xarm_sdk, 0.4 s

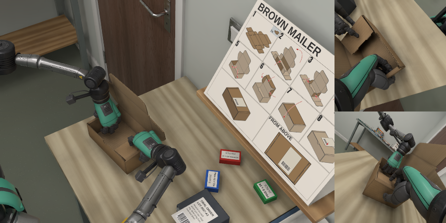R 539 -48 866, -4 45 -89, -11 89 45, 27, tips 15 18 124, 15 77 125, 6 44 74, -10 40 66, -22 39 60. L 501 147 820, -4 41 -91, -11 90 42, 8, tips 16 -36 123, 20 -59 124, 4 -59 125, -12 -58 121, -27 -59 109. Base. Camera 153 -888 2083, 34 57 -74, 85 -52 -1
right.set_servo_cartesian([539.4, -47.8, 865.7, 153.3, 0.8, -173.5])
right.set_gripper_position(243)
right.move_thumb(15.3, 17.9, 124.4)
right.move_index(14.7, 77.0, 125.4)
right.move_middle(6.3, 43.7, 74.4)
right.move_ring(-9.9, 40.1, 65.9)
right.move_little(-21.5, 38.7, 59.8)
left.set_servo_cartesian([501.2, 146.6, 820.3, 155.5, 0.4, -173.3])
left.set_gripper_position(72)
left.move_thumb(16.0, -36.3, 122.6)
left.move_index(20.3, -59.4, 124.0)
left.move_middle(4.0, -59.5, 124.5)
left.move_ring(-12.5, -57.5, 121.2)
left.move_little(-27.3, -59.2, 108.9)
base.move(0.0, 0.0, 0.0)

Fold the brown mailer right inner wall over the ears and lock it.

right.set_servo_cartesian([540.7, -48.7, 861.7, 153.9, 0.5, -173.5])
right.set_gripper_position(245)
right.move_thumb(15.3, 16.9, 124.4)
right.move_index(15.6, 76.1, 125.4)
right.move_middle(6.3, 43.8, 74.7)
right.move_ring(-9.9, 40.2, 65.7)
right.move_little(-21.5, 38.7, 58.9)
left.set_servo_cartesian([500.5, 146.4, 813.2, 153.9, 0.0, -173.3])
left.set_gripper_position(0)
left.move_thumb(16.8, -49.5, 118.9)
left.move_index(20.3, -55.3, 122.9)
left.move_middle(4.5, -56.9, 123.6)
left.move_ring(-12.2, -57.3, 120.5)
left.move_little(-27.6, -58.8, 108.8)
